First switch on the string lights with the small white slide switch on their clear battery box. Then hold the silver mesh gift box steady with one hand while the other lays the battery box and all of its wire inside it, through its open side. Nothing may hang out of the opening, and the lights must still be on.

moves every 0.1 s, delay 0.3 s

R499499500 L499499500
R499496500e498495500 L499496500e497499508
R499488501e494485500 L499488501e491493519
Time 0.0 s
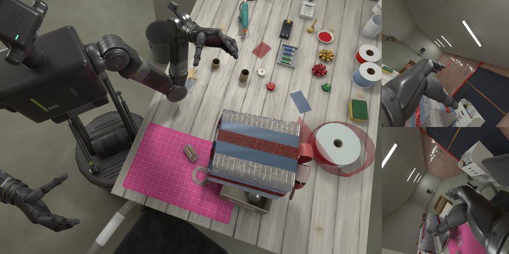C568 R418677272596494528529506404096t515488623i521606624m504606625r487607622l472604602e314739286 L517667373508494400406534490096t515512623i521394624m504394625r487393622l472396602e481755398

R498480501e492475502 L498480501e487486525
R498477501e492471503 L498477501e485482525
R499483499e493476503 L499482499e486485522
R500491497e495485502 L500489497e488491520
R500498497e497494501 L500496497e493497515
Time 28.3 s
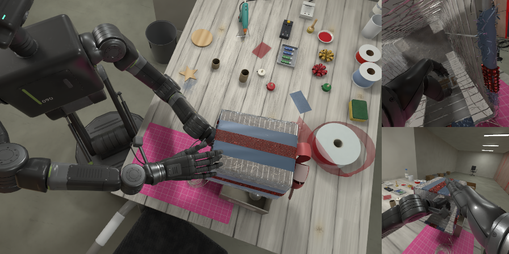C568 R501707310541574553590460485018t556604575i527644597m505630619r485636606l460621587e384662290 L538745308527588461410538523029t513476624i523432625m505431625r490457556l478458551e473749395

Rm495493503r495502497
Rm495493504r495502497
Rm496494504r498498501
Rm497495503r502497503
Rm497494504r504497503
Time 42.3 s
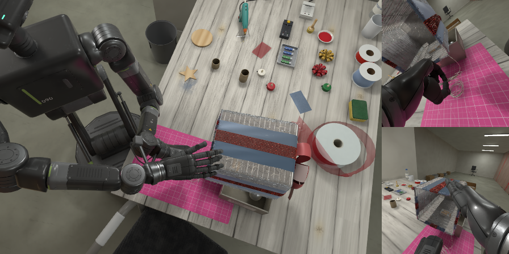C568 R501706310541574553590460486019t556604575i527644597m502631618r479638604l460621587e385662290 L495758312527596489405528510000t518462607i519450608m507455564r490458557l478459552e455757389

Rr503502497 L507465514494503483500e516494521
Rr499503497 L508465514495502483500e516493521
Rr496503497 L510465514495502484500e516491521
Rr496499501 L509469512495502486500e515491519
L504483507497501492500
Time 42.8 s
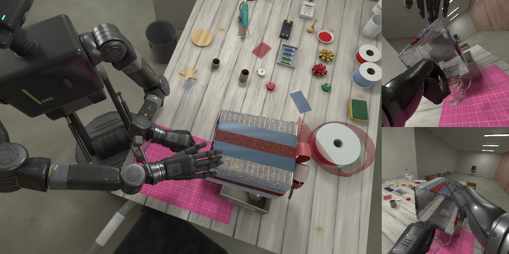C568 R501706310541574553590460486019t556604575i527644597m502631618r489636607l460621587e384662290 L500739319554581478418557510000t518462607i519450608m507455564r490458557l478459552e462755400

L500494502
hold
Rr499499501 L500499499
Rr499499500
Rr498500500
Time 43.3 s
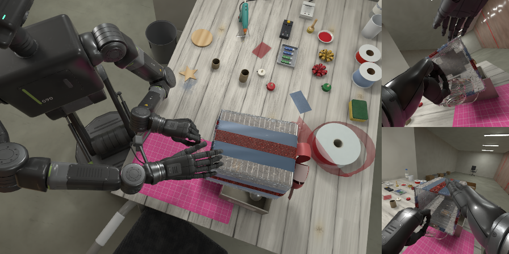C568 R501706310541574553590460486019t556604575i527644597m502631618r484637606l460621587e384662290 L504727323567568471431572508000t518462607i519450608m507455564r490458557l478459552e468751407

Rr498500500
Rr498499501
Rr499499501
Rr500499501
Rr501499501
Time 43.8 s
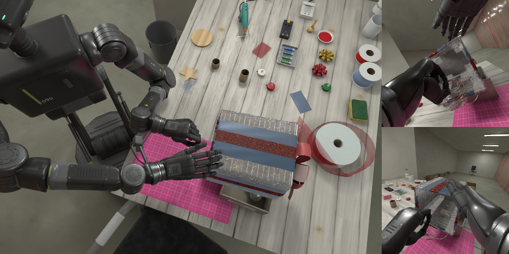C568 R501706310541574553590460486019t556604575i527644597m502631618r483637605l460621587e384662290 L504727323567568472431572508000t518462607i519450608m507455564r490458557l478459552e468751406

Rr502499500
Rr502500500
Rr501499500
Rr500499500
Rr499500500
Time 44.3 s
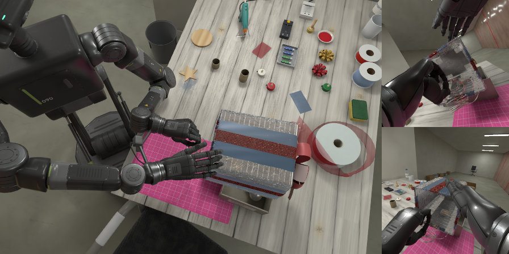C568 R501706310541574553590460486019t556604575i527644597m502631618r484637606l460621587e384662290 L504727323567568472431572508000t518462607i519450608m507455564r490458557l478459552e468751406

hold
Rr499500501
hold
hold
Rr499499501
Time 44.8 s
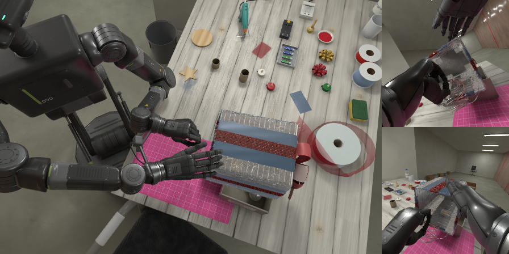C568 R501706310541574553590460486019t556604575i527644597m502631618r485637605l460621587e384662290 L504727323567568472431572508000t518462607i519450608m507455564r490458557l478459552e468751406

Rr499499500
Rr498500499
hold
Rr498500500
Rr499499502
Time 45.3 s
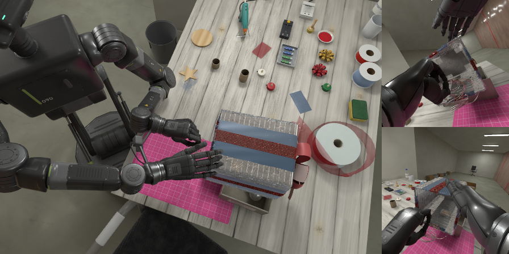C568 R501706310541574553590460486019t556604575i527644597m502631618r484636606l460621587e384662290 L504727323567568472431572508000t518462607i519450608m507455564r490458557l478459552e468751406

Rr500497503
Rr501497503
Rr502496503 L508497498500500495500
Rr502497503 L521495496499500487500
L531494494498500484500
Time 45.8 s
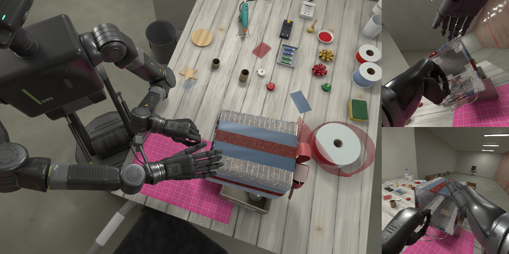C568 R501706310541574553590460486019t556604575i527644597m502631618r483637606l460621587e384662290 L504727323567568472431572508000t518462607i519450608m507455564r490458557l478459552e468751406

Rr501498502 L535495494498500485500e520486513
Rr499500500 L537496494499500488500e520485509
Rr498502497 L539498493499500492500e518487504
Rr496502497 L540499492499500496500e516489500
Rr496502497 L541499493500500497500e516489498
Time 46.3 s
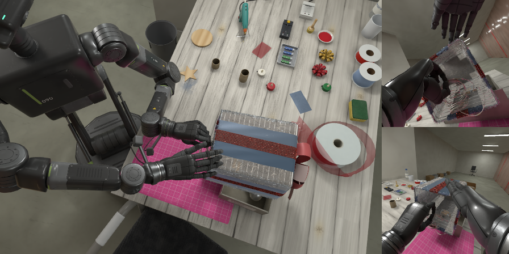C568 R501706310541574553590460486019t556604575i527644597m502631618r485635607l460621587e384662290 L518725321580552471447585506000t518462607i519450608m507455564r490458557l478459552e476746411

Rr498500500 L540499493e514489497
Rr501499501 L538500493500501499500e513490496
Rr502498502 L536501493e512491494
Rr502498502 L534502494500500502500e511492493
Rr503498503 L533503494500500504500e510492491
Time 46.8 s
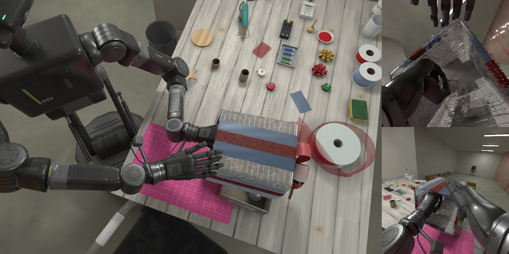C568 R501706310541574553590460486019t556604575i527644597m502631618r481638604l460621587e384662290 L538725317584546471453588506000t518462607i519450608m507455564r490458557l478459552e483741411

Rr503498503 L533503494500500504500e510492491
Rr502497503 L531506495500500504500
Rr500497502 L527509496501500506500
Rr498501499 L517512497501500508500
Rr495502497 L506514499501500509500
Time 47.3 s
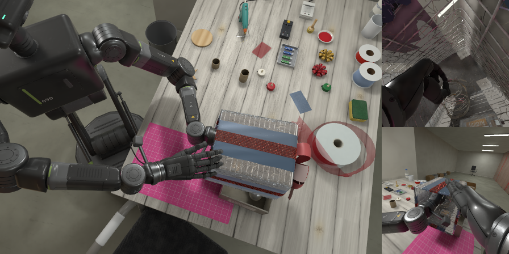C568 R501706310541574553590460486019t556604575i527644597m502631618r486636607l460621587e384662290 L559727313581550470449586506000t518462607i519450608m507455564r490458557l478459552e489736405

Rr494502497 L499516500501500510500
Rr494502497 L496516501501500509500
Rr498500500 L496512501501500507500
Rr502498503
Rr504498503 L499500500
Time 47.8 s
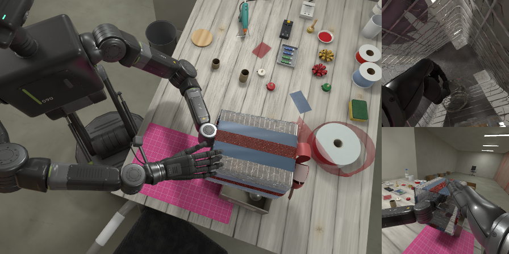C568 R501706310541574553590460486019t556604575i527644597m502631618r482637605l460621587e384662290 L565734312574561471438578507000t518462607i519450608m507455564r490458557l478459552e490736403

Rr507496504
Rr507494505
Rr506496503
Rr501498501
Rr496501499
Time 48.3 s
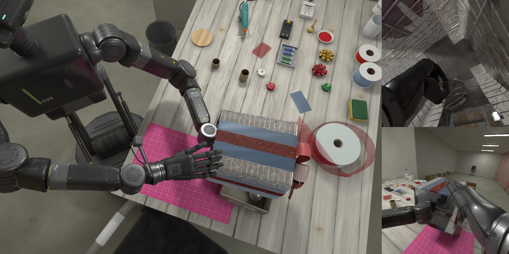C568 R501706310541574553590460486019t556604575i527644597m502631618r484637606l460621587e384662290 L564738312570566472433574508000t518462607i519450608m507455564r490458557l478459552e489736403

Rr493503497
Rr493504496
Rr493503496
Rr495502498 Lt500497499i500503499
Rr501499501 Lt500507508i498491509m500500502r500500502l501501502
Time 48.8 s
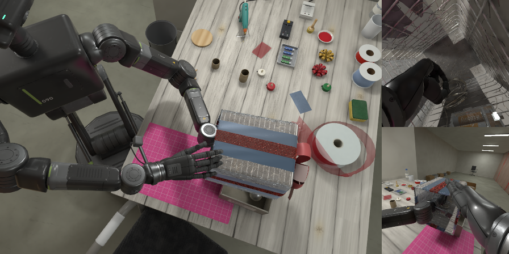C568 R501706310541574553590460486019t556604575i527644597m502631618r485636606l460621587e384662290 L564738312570566472433574508000t518462607i519450608m507455564r490458557l478459552e489736403

Rr504498503 Lt500526517i495469517m500501507r500501504l500501503
Lt500535515i495463514m500503507r500502508l501502506
Rr504497503 Lt498526508i498465506m499501507l500501505
Lt498515502i500484501l500501504
Rr503496503 Lt498506500i501495500
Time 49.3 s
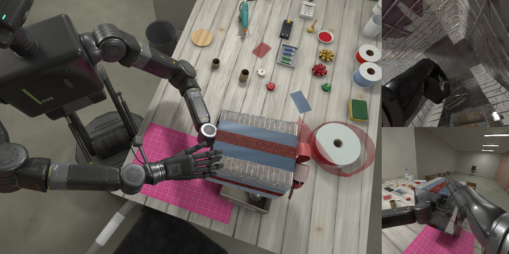C568 R501706310541574553590460486019t556604575i527644597m502631618r482638605l460621587e384662290 L564738312570566472433574508021t518478620i515429623m507456569r490459560l478460555e489736403

Rr501497502 Lt499503500
Rr499498502
Rr497499501
Rr495500500
Rr494500499
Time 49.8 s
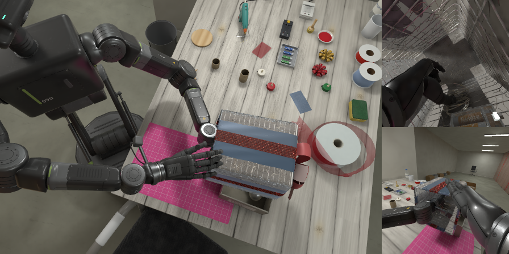C568 R501706310541574553590460486019t556604575i527644597m502631618r486635607l460621587e384662290 L564738312570566472433574508053t515499624i515406625m506457574r490460566l478461560e489736403

Rr494501499 L499498500
Rr495501499 L499497500500500501500
Rr498500500 L498496500
Rr502498502 L498496501500500501500
Rr505497503 L498496501500500501500
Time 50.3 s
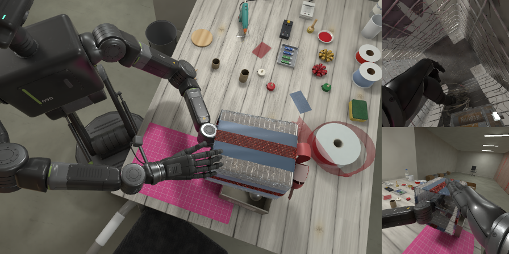C568 R501706310541574553590460486019t556604575i527644597m502631618r482637605l460621587e384662290 L564738312570566472433574508053t515500624i515406625m506457574r490460566l478461560e489736403

Rr507496504 L498496500500500501500
Rr507495504 L498496500500500501500
Rr504496502 L498496500500500501500
Rr499500500 L497495501
Rr493502498 L496494501
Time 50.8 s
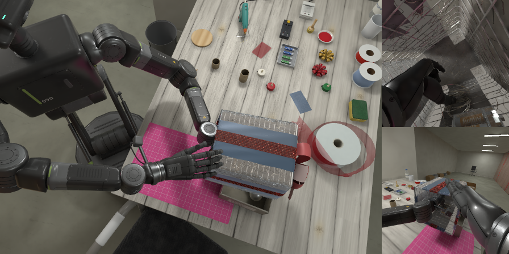C568 R501706310541574553590460486019t556604575i527644597m502631618r487635607l460621587e384662290 L563737313568567472432573508053t515500624i515406625m506457574r490460566l478461560e490736403

Rr493504496 L494493501500500499500e503497503
Rr493505495 L493492501500500498500
Rr494504496 L492491501500500497500
Rr499500500 L490489502500500496500
Rr503497503 L487487502499500495500
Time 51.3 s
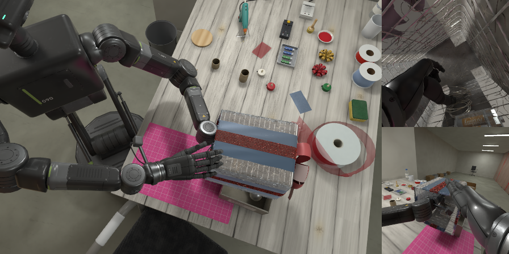C568 R501706310541574553590460486019t556604575i527644597m502631618r484636606l460621587e384662290 L562735313568567472432572507053t515500624i515406625m506457574r490460566l478461560e490735404

Rr504497503 L484486503499500495500
Rr503498502 L486488503499500496500
Rr502498502 L492493501500500497500
Rr501499501 L497497500
Rr500499501
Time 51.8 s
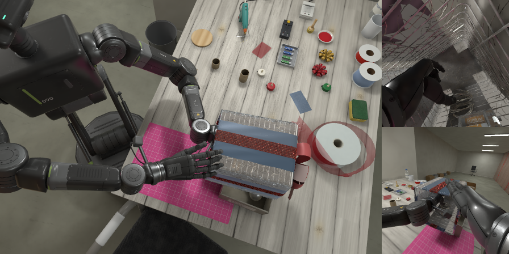C568 R501706310541574553590460486019t556604575i527644597m502631618r482637605l460621587e384662290 L556729314573562471437577507053t515500624i515406625m506457574r490460566l478461560e490736406

Rr500499501
Rr500498502
hold
Rr499498503
hold
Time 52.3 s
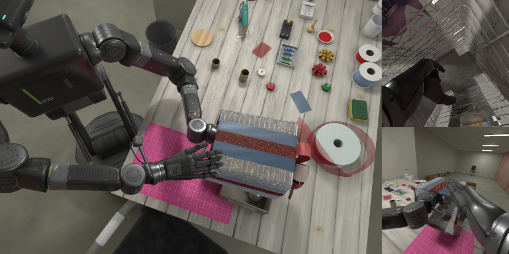C568 R501706310541574553590460486019t556604575i527644597m502631618r484637606l460621587e384662290 L555727314574560471439579507053t515500624i515406625m506457574r490460566l478461560e489736406

Rr499497502
Rr499503497
Rr499503497
Rr499503497
Rr500502498
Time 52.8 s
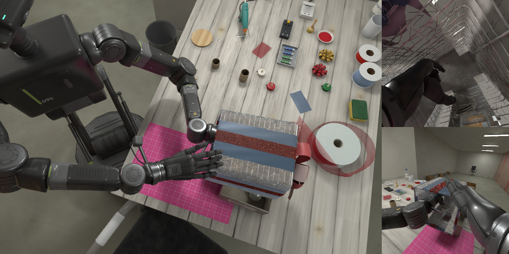C568 R501706310542574553590460486019t556604575i527644597m502631618r484636607l460621587e384662290 L555727314574560471439579507053t515500624i515406625m506457574r490460566l478461560e489736406

Rr501500500
Rr501498501
Rr500498501
Rr500498501
Rr500498502
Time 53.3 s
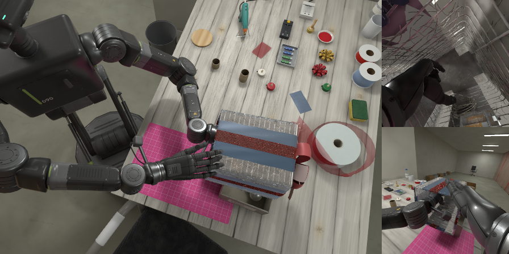C568 R501706310541574553590460486019t556604575i527644597m502631618r483640603l460621587e384662290 L555727314574560471439579507053t515500624i515406625m506457574r490460566l478461560e489736406

hold
Rr500499501
Rr500499501
Rr500498501
hold
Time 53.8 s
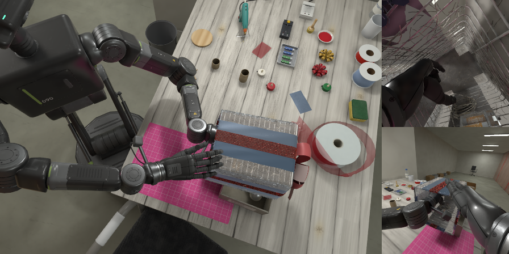C568 R501706310541574553590460486019t556604575i527644597m502631618r484637606l460621587e384662290 L555727314574560471439579507053t515500624i515406625m506457574r490460566l478461560e489736406

Rr500498502
hold
hold
hold
hold
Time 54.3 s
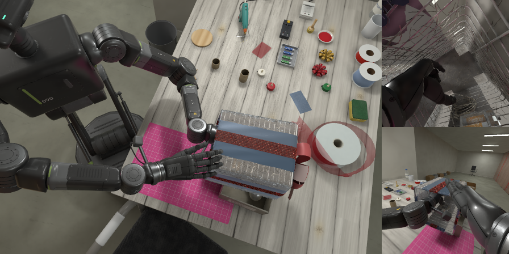C568 R501706310541574553590460486019t556604575i527644597m502631618r484636606l460621587e384662290 L555727314574560471439579507053t515500624i515406625m506457574r490460566l478461560e489736406

hold
Rr500498501
Rr500499500
hold
hold
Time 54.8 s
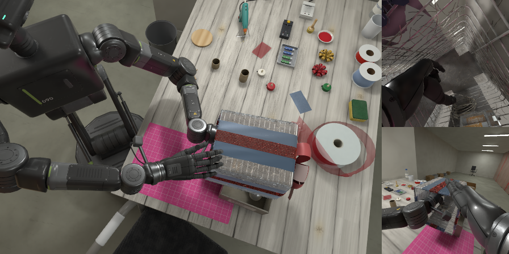C568 R501706310541574553590460486019t556604575i527644597m502631618r484636606l460621587e384662290 L555727314574560471439579507053t515500624i515406625m506457574r490460566l478461560e489736406

hold
Rr499498502 L497499500500500501500t500505500i500495500
Rr499497503 L494499501500500502500t500509500i500492500
L493499501500500502500i500493499
Rr499497503 L493500501500500502500
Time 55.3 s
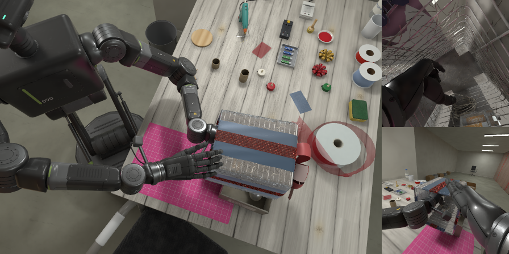C568 R501706310541574553590460486019t556604575i527644597m502631618r484636606l460621587e384662290 L554728314574561471438579507055t515501624i515405625m506457574r490460566l478461560e489736406

Rr499498502 L490499501
L487499502
Rr500499501 L485499503500500499500
L483499503
L479498504500500498500e496502506
